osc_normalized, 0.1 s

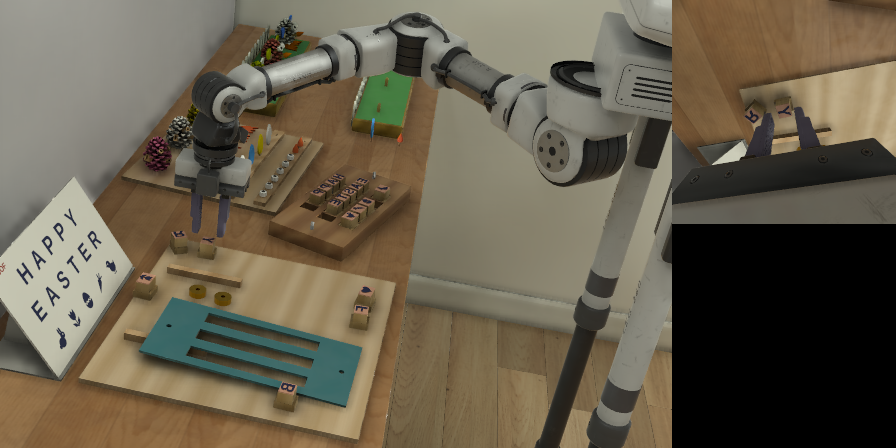R 776 -8 865, 0 0 -100, -100 -2 0, 30. Base. Camera 466 1363 1661, 7 -88 -48, -98 -15 13

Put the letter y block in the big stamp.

[0.000, 0.001, -0.045, 0.000, 0.000, 0.000, 0.46, 0.000, 0.000, 0.000]
